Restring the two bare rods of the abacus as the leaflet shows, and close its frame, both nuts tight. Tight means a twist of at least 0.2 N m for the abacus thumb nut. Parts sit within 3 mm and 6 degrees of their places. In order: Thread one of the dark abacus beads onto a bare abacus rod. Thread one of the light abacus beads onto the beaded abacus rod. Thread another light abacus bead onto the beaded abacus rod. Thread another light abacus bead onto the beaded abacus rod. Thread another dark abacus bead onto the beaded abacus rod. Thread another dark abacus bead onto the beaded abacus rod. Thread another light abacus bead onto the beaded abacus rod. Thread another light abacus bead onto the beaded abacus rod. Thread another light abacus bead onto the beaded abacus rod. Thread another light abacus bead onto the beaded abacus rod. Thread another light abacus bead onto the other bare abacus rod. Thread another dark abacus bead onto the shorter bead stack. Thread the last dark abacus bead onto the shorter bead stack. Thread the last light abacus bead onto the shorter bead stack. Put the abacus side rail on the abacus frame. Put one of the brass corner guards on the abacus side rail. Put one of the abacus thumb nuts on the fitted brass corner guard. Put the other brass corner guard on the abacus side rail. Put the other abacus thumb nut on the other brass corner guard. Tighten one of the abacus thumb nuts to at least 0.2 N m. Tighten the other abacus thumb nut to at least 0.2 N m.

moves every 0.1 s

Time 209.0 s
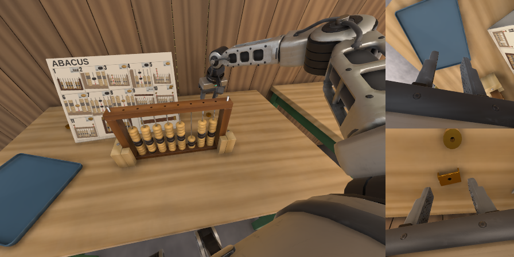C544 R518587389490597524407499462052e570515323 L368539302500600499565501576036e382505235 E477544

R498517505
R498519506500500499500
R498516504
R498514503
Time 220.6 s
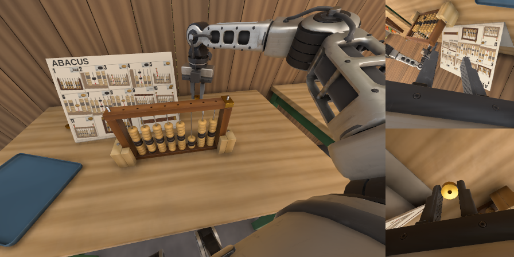C544 R503569369500600500597500474025e560512325 L378532273567555550429529564036e376528187 E477544

R469462491500494500500e473481497
R469462490500493500500e472481496
R469461490500493500500e470483495
R470462491500493500500e469485493
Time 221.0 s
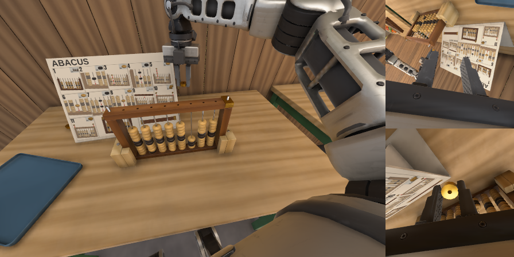C544 R491555365500600500599500483025e548505323 L378532273567555550429529564036e376527187 E477544

R472464491500494500500
R475468492500495500500
R481476494500496500500
R488486496500497500500
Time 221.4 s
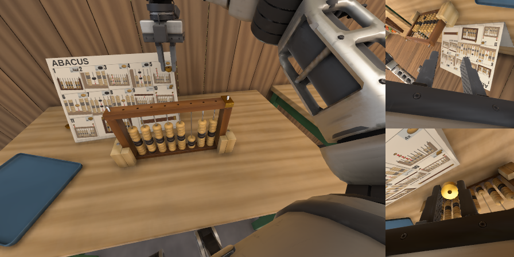C544 R479539361500600500600500492025e536500319 L378532273567555550429529564036e377527188 E477544

R495494499
hold
hold
hold
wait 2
